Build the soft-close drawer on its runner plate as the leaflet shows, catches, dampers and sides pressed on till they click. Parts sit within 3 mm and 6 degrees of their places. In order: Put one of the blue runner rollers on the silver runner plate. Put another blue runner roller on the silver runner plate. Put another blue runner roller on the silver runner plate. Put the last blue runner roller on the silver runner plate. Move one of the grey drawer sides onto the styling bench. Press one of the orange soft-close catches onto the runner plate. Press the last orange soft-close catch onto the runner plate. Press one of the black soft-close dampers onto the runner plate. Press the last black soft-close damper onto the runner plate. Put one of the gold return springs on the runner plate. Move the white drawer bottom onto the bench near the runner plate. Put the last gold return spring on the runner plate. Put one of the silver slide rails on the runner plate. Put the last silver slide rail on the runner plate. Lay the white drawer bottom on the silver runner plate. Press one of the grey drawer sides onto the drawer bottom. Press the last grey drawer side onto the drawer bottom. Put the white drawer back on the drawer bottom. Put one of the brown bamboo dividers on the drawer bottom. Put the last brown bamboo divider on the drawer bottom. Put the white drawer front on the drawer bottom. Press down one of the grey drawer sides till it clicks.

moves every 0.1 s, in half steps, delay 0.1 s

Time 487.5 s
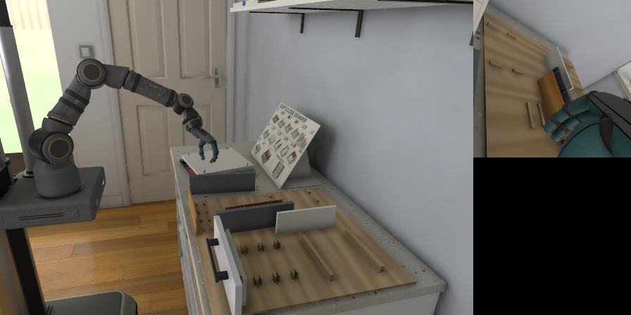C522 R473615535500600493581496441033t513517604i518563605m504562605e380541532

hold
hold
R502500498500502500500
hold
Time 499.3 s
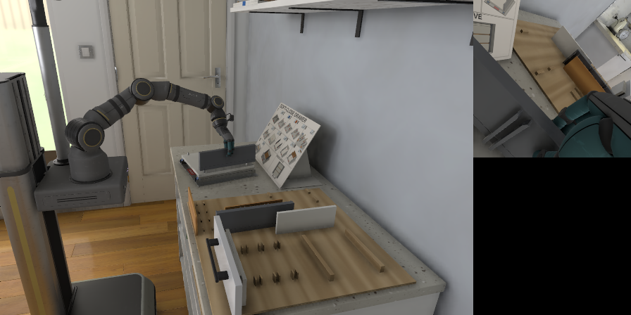C522 R491628584501600500546499411011t513527604i517551606m504551605e406563574

R500504498
R500506498
R500508498
R500496498
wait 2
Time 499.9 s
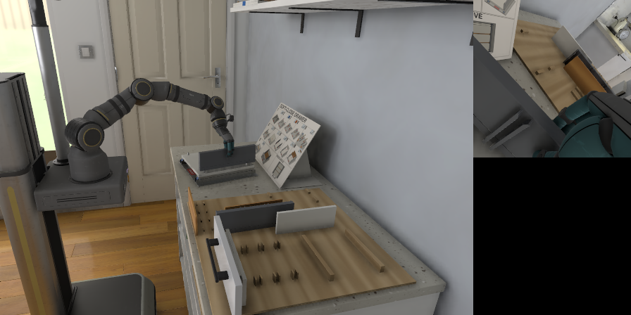C522 R491629584501600500546499411011t513527604i517551606m504551605e406563574

Rt500515495i500489495
hold
hold
hold
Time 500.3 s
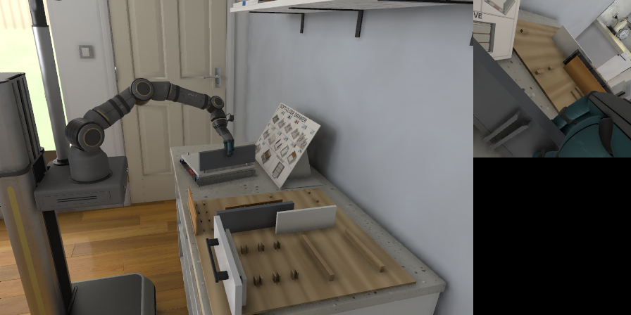C522 R491629584501600500546499411011t512527604i517550605m504550605e406563574

R500498500
hold
R498498502
hold
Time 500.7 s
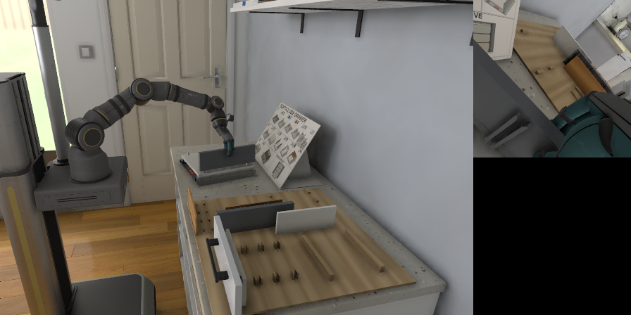C522 R491629584501600500546499411011t512527604i517550605m504550605e406563574

R500498498
R502498496
R503498492
R503498492
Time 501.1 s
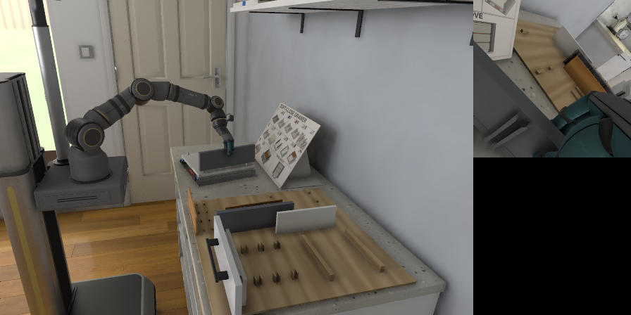C522 R491629584501600500546499411011t512527604i517550605m504550605e406563574

hold
R500498496
R498498498
R496498500
